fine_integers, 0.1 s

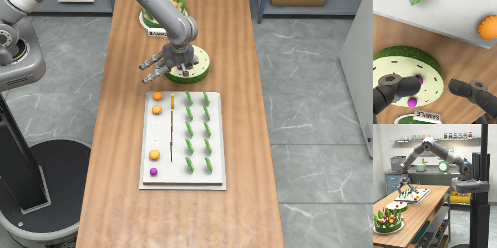R 618 -165 113, 3 30 -95, -99 14 1, 35, tips 0 -31 158, 30 125 157, 0 28 160, -30 123 159. Base. Camera 183 -1234 1293, 25 55 -80, 92 -40 1
61847,-16517,11344,-18969,21964,3037,3535,0,-3068,15803,3034,12469,15704,0,2797,15974,-3034,12304,15855,0,0,0

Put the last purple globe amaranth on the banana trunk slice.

59196,-20461,13629,-19138,21991,3048,3511,0,-3101,15836,3034,12462,15711,0,2864,15976,-3034,12493,15676,0,-2,0
